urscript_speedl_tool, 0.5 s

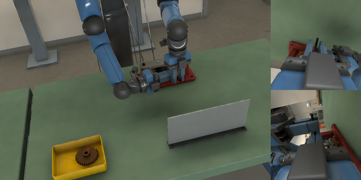R 85 699 958, 93 0 38, 0 100 0, 6. L 107 702 928, 0 100 0, -92 0 -38, 24. Base. Camera 807, -6 63 78, 100 10 0

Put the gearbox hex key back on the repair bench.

speedl(in_tool([0.000, 0.000, 0.000, 0.00, 0.00, 0.00]), a=5) # right
rq_move(255) # right
speedl(in_tool([-0.003, -0.004, -0.071, 0.00, 0.00, -0.01]), a=5) # left
rq_move(82) # left
set_base([0.000, 0.000, 0.000])
